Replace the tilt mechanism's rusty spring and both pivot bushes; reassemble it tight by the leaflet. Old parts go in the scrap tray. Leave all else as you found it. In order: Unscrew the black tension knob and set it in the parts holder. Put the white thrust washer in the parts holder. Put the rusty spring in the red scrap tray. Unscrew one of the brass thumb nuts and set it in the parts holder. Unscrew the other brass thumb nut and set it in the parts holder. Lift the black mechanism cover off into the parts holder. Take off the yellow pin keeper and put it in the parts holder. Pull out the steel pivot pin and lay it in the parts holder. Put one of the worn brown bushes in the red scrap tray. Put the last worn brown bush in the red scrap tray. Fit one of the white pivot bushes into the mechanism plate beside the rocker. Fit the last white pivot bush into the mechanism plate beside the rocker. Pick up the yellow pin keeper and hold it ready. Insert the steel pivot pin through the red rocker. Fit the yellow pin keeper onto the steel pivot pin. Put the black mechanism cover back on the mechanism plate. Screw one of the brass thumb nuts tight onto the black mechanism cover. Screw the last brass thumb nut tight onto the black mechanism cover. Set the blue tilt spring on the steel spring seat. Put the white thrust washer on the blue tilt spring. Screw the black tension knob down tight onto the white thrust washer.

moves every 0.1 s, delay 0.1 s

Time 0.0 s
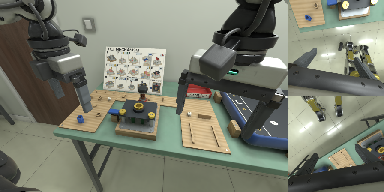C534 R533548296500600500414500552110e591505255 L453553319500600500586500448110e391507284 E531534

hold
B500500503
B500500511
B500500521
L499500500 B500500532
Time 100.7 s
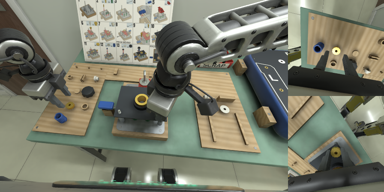C555 R514586292500600500468500405028e585520301 L429598312500600500509500600041e377527265 E502555

hold
hold
hold
R500500499500523500512
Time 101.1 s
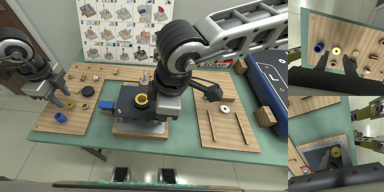C555 R514585292500600500488500401028e585518301 L429598312500600500509500600041e377527265 E502555

R501500499500547500500
R501500499500557500500
R501500499500558500500
R500500498499558500500
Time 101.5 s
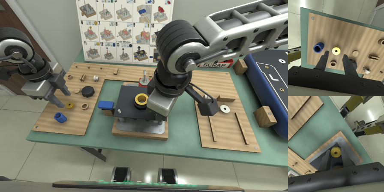C555 R514585292500600501432500427028e585518301 L429598312501600500509500600041e377527265 E502555

R500499499500558500500e499495500
R500500501500557500500
R500500500500557500500
R500500500500557500500
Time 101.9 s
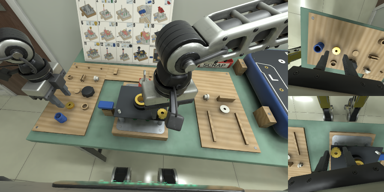C555 R514586292500600500400500502040e584518301 L429598313501600500509500600041e377527265 E502555

R500500500500557500500e499494499
R500500500500557500500
R500500500500557500500
R500499500500557500500
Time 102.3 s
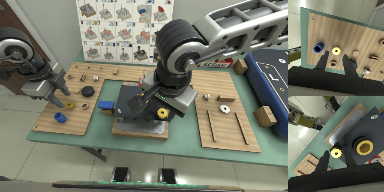C555 R514585292500600500435500576040e584515301 L429598312500600500509500600041e377527265 E502555

R500500500500556500500
R500500500500556500500
R500500500500557500500e499496500
R500500500501557500500
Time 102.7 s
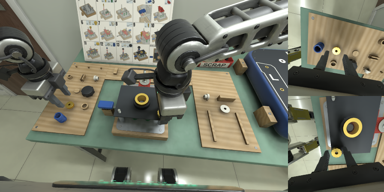C555 R514585292500600500513500599040e584515301 L429598312501600500509500600041e377527265 E502555

R500500500501557500500
R500500500500557500500e499495499
R500500500500557500500
R500500500500556500500
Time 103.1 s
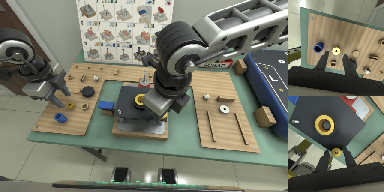C555 R514586292500600500583500556040e583513301 L429598312500600500509500600041e377527265 E502555

R500500500500556500500
R500500500500557500500e499493499
R500500500500557500500
R500500500500557500500
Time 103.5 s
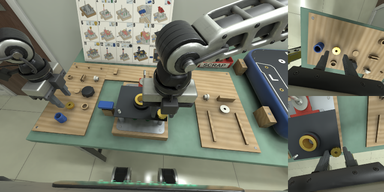C555 R514585292500600500597500476040e583511300 L429598312500600500509500600041e377527265 E502555

R500500500500549500460
R500500500500511500500
R500500500500470500500
R501500500500450500500e501502500
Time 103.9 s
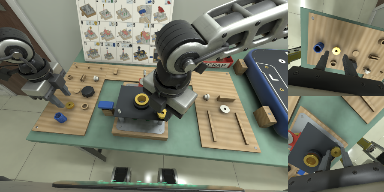C555 R514585292500600500581500441028e583511300 L429598312501600500509500600041e377527265 E502555

R500500500500446500500
R500500500500445500500
R500500500500445500500
R500500500500446500500
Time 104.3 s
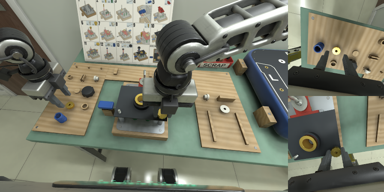C555 R514585292500600500599500517028e583513301 L429598312500600500509500600041e377527265 E502555

R500500500500446500500e500502500
R500500500500445500500
R499500500500445500500
R499500500500446500500
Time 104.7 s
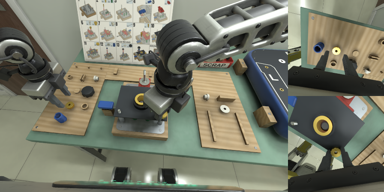C555 R514585292500600500556500583028e584514301 L429598312500600500509500600041e377527265 E502555

R499500499500446500500e499502501
R499500499500445500500
R499500499500445500500
R499500499500446500500
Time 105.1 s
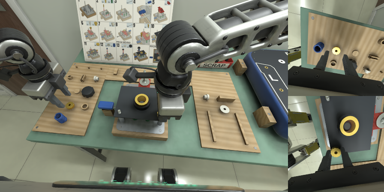C555 R514586292500600500480500598028e584516301 L429598312500600500509500600041e377527265 E502555

R499500499500446500500
R499500498500445500500e499500500
R499500498500445500500
R499500498499445500500
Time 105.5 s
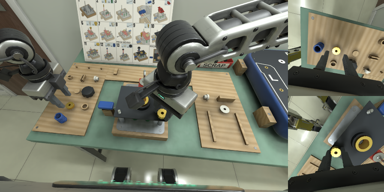C555 R514585292500600501416500554028e584517301 L429598312500600500509500600041e377527265 E502555

R499500498499445500500
R500500498499446500500
R500500498499446500500e500500500
R500500498499445500500
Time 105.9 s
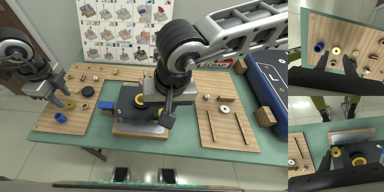C555 R514585292500600500403500477028e585518301 L429598312501600500509500600041e377527265 E502555

R500500498500445499500
R500500498500446499500
R501499498499449499500
R501497499500468500500
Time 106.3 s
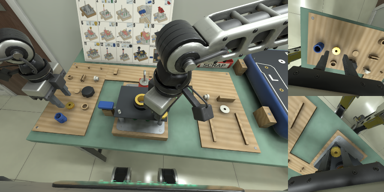C555 R514585292500600501449500414028e584519301 L429598312501600500509500600041e377527265 E502555

R501495499500488500500
hold
hold
hold
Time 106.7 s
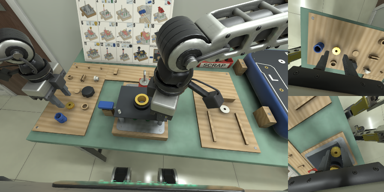C555 R514584292500600501466501406028e585519301 L429598312501600500509500600041e377527265 E502555

R501495499499501500500
R503490499499504500500
R509486500500513500500e509487493
R516487500500523499500e516487490
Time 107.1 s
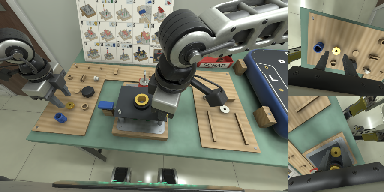C555 R516580292500600500459500409028e587516300 L429598312500600500509500600041e377527265 E502555

R524493501500535500500
R530500501500544500500
R533506501500549500500
R534510501500551499500
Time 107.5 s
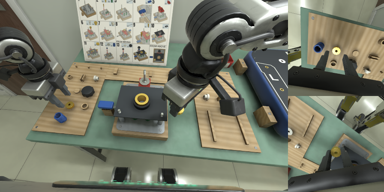C555 R528579293500600500414500449028e599515293 L429598312501600500509500600041e377527265 E502555

R533513501500551500500e531506476
R533514501500551500500e530507474
R533513501500552500500e528507472
R533514501500552499500
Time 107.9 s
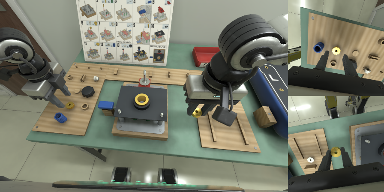C555 R542585293500600500403500522028e612519281 L429598313501600500509500600041e377527265 E502555

R532514501500551499500
R533514501500551500500
R533513501500551500500
R533513501500551500500
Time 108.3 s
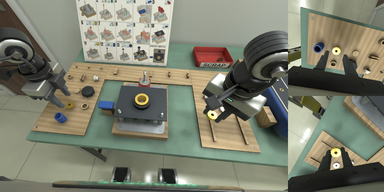C555 R556591293500600500445500584028e622524268 L429598312501600500509500600041e377527265 E502555

R532514501500551499500e516506468
R531515501500550499500
R527518501501543500500
R522522500500534500500
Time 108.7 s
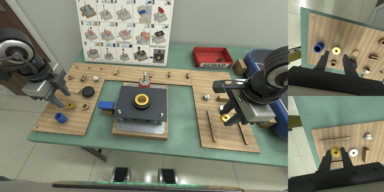C555 R569599294500600500513500599028e628528255 L429598313501600500509500600041e377527265 E502555

R514523500500521500500
R507522501500510500500
R502516501500504500500
R500510500
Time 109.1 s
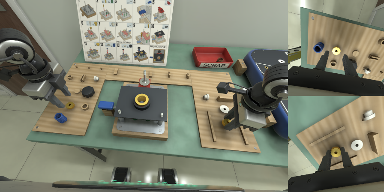C555 R573608294500600500534501594028e628530253 L429598312500600500509500600041e377527265 E502555

hold
R500501500500500500513
hold
hold
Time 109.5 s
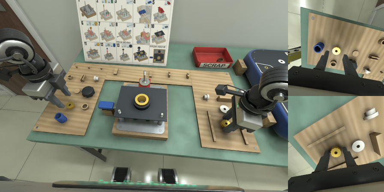C555 R573609294500600500534500594041e628531254 L429598312500600500509500600041e377527265 E502555

hold
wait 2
R499494500
R498487500
R491479501500499500500
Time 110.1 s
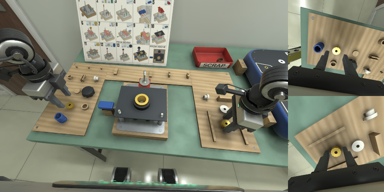C555 R573606294500600500534500594041e628530253 L429598312500600500509500600041e377527265 E502555

R482472502501498500531
R468469504500496500500
R456469506500495500500e480482546
R448470507500495499500e471478556
